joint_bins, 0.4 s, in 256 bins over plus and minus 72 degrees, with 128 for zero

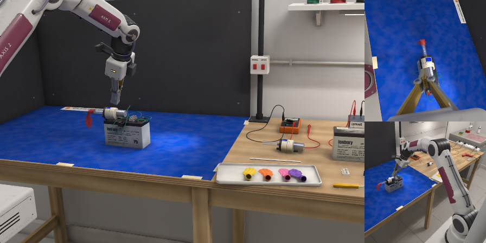R joints 14 42 75 31 53 -121, 701 -52 958, 32 34 -88, 95 -5 32, 0. Camera -638 -737 1310, 91 30 -28, 31 -95 -3

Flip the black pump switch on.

130 131 128 130 127 124 0
